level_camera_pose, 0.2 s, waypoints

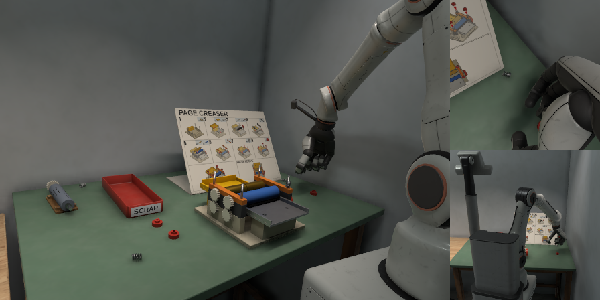R 292 268 975, -34 92 -20, 40 33 86, 27, tips 23 30 159, 24 95 157, 9 62 106, -14 57 94, -30 55 84. Base. Camera 335, 2 20 98, 100 -8 0
R573567494466592480540533586027t500500500i500500500m500500500r500500500l500500500 B500500500

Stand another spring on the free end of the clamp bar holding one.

R573568495471594482538528588019t501508495i500496500
